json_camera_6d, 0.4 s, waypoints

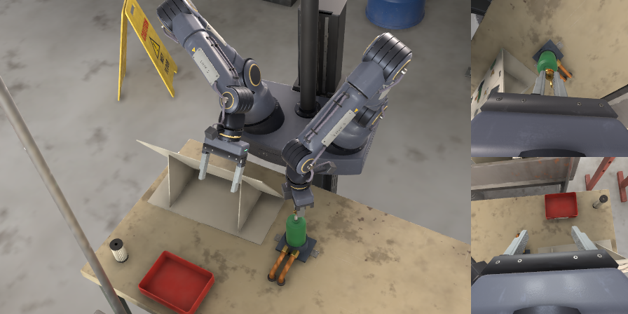R -46 64 1439, -22 93 29, -87 -32 38, 89. L 177 146 1503, 9 66 75, 21 72 -66, 15. Base. Camera 2247, -9 -66 -75
{"right": {"position": [-0.046, 0.064, 1.439], "rotation": [-0.448, 0.168, -0.878, -0.867, -0.320, 0.382], "gripper": 0.089}, "left": {"position": [0.177, 0.146, 1.503], "rotation": [0.974, -0.215, 0.076, 0.211, 0.719, -0.663], "gripper": 0.015}, "base": [0.000, 0.000, 0.000]}

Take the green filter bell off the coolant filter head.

{"right": {"position": [0.021, 0.122, 1.414], "rotation": [-0.436, 0.202, -0.877, -0.879, -0.303, 0.367], "gripper": 0.089}, "left": {"position": [0.283, 0.155, 1.477], "rotation": [0.985, -0.168, 0.028, 0.144, 0.733, -0.665], "gripper": 0.000}, "base": [0.000, 0.000, 0.000]}
